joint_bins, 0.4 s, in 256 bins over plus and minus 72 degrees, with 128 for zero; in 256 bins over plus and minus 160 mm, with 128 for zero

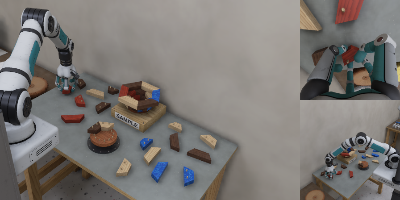R joints -28 58 75 0 46 -82, 630 301 33, 0 0 -100, -34 94 0, 41, tips 0 -25 152, 26 -8 108, 18 24 149, -17 25 149, -25 -9 108. Torso joints 756. Base. Camera -464 -790 1048, 72 39 -58, 52 -85 8

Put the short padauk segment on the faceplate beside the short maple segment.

133 114 144 128 126 145 41 128 130 128 128 128 128 128 128 128 128 128 128 128 128 128 128 128 128 128
